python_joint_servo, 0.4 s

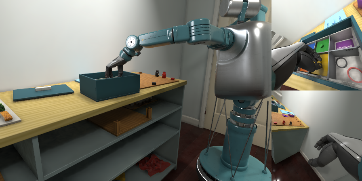R joints -3 147 -21 94 31 57 99, 499 -371 1042, -5 32 -95, 81 57 15, 48, tips 15 15 124, 21 78 126, 4 78 125. L joints 89 111 -88 83 85 -43 20, 341 749 870, 1 0 -100, -74 -67 -1, 7, tips 15 -35 125, 25 -55 125, 6 -59 125. Torso joints 198. Base. Camera -435 1174 1068, 78 -56 -27, -58 -81 2
right.servo_j([-0.050, 2.564, -0.375, 1.640, 0.537, 0.999, 1.736])
right.gripper.move(0.048)
right.move_thumb(0.015, 0.015, 0.124)
right.move_index(0.021, 0.078, 0.126)
right.move_middle(0.004, 0.078, 0.125)
left.servo_j([1.551, 1.931, -1.544, 1.440, 1.478, -0.744, 0.344])
left.gripper.move(0.007)
left.move_thumb(0.015, -0.035, 0.125)
left.move_index(0.025, -0.055, 0.125)
left.move_middle(0.006, -0.059, 0.125)
torso.move(0.198)
base.move(0.000, 0.000, 0.000)

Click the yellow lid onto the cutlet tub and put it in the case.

right.move_thumb(0.016, 0.015, 0.124)
right.move_middle(0.004, 0.079, 0.125)
left.servo_j([1.550, 1.932, -1.532, 1.440, 1.479, -0.757, 0.340])
left.gripper.move(0.013)
left.move_thumb(0.015, -0.032, 0.125)
left.move_index(0.025, -0.058, 0.126)
left.move_middle(0.006, -0.061, 0.126)
